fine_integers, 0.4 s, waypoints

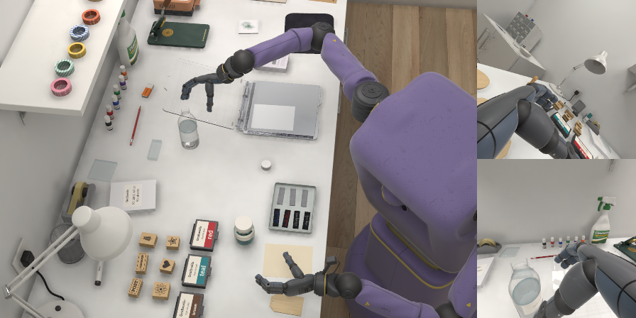R 502 -651 142, 59 20 -78, 32 -95 0, 82, tips 17 -8 105, 26 89 107, 7 89 107. L 667 -48 111, 14 -99 -9, -99 -14 1, 83, tips 17 11 104, 26 -92 106, 7 -92 106. Camera 1205 649 1729, -33 -51 -79, -80 59 -5
50168,-65074,14185,-28312,-4690,-9947,8181,1651,-838,10486,2632,8903,10668,718,8903,10668,66666,-4811,11122,13893,-11929,12617,8260,1661,1110,10411,2632,-9205,10641,718,-9206,10641

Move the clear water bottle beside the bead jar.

54244,-63501,10985,-28315,-4690,-9931,6970,1653,-155,10635,2632,8388,10668,718,8612,10668,66667,-4823,11120,13888,-11931,12616,8260,1683,1173,10412,2632,-9122,10623,718,-9269,10654
